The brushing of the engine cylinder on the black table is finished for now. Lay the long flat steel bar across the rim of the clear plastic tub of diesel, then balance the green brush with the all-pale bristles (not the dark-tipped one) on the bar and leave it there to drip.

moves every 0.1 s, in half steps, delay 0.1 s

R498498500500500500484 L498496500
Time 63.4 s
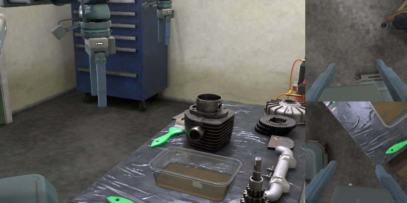C518 R467565466500600500531500405080e446502478 L510565671499600500531500405080e487502662

R506498515500498500500
R520498536500494500500
R535496560500490500500
R548498581500488500500
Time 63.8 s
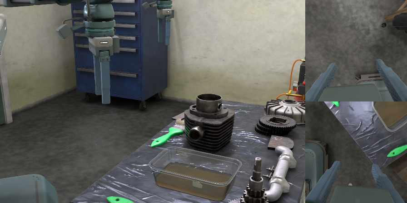C518 R470565471500600500534500406064e447502481 L510565671499600500531500405080e487502662

R553496590500488498500
R556496594500486498500
R553496592500486500500
R556496594502486500500
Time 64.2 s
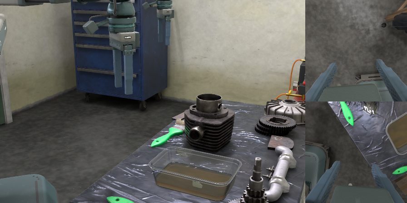C518 R482565489500600500543500410064e456502495 L510565671499600500531500405080e487502662

R555496592502486500500
R555496592502488498500
R555496592500488498500
R556496594500486500500
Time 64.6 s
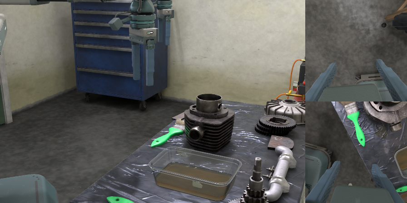C518 R493565509500600500551500414064e467502510 L510565671499600500531500405080e487502662

R555496592500486500500
R555496592502486500500
R555496592502486500500
R555496592502486500500
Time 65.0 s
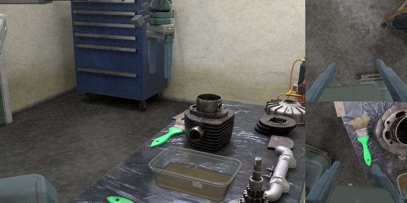C518 R505565528500600500560500420064e479502526 L510565671499600500531500405080e487502662

R556496594500486498500
R553496592500486498500
R553496592502486500500
R555496590502488500500
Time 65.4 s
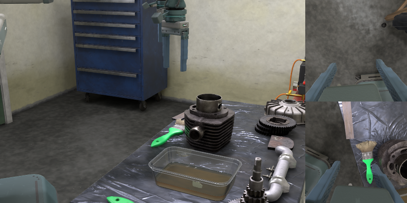C518 R517565548500600499568500426064e490502543 L510565671499600500531500405080e487502662

R555496592500488500500
R555496592500486500500
R551496587502486500500
R548496581502488498500
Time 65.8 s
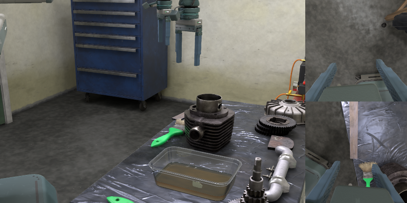C518 R529565567500600500574500433064e503502559 L510565671499600500531500405080e487502662

R538496564500490498500
R528496547500494500500
R513496525500496500500
R505496509
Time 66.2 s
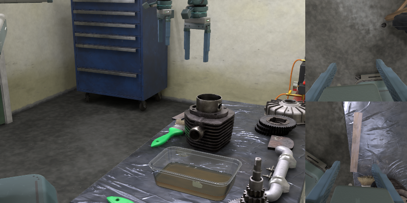C518 R536565579500600500578500438064e512502572 L510565671499600500531500405080e487502662

hold
hold
R498496498
hold
